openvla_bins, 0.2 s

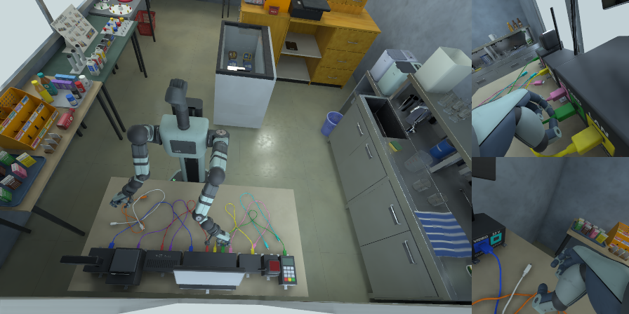R -632 280 1176, -11 85 52, -99 -7 -9, 22, tips 13 15 90, 13 63 92, 5 37 62, -8 34 55. L -70 509 1222, -9 85 51, -99 -2 -14, 0, tips 13 -30 90, 17 -44 92, 6 -38 53, -8 -36 48. Base. Camera 1336, 12 -55 -83

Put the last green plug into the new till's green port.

128 128 128 128 128 128 72 128 128 128 128 128 128 128 128 128 128 128 128 128 128 128 128 128 128 0 128 126 127 128 130 127 128 128 127 128 128 128 128 128 128
